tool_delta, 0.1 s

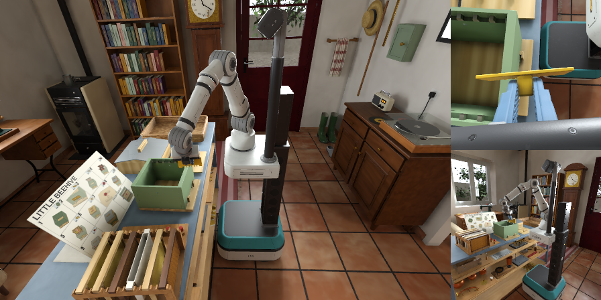R -187 570 775, -4 87 50, 100 -1 9, 17. Base. Camera 1647, -2 55 84, 100 4 0

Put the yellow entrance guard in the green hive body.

R500517515518500469483 B500500500
